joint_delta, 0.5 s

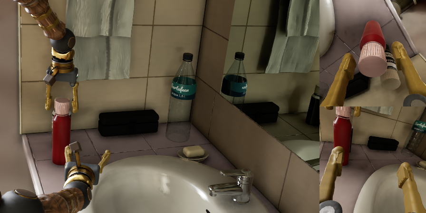R joints 72 2 72 67 59 -25 20, 496 231 133, 18 98 0, 98 -18 -3, 95. L joints 141 0 -33 106 -150 42 -150, 426 418 197, 1 2 -100, -98 20 -1, 66. Torso joints 442. Camera 403 -939 790, 22 90 -39, 98 -19 10

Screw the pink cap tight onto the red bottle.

L547471470481478580515500
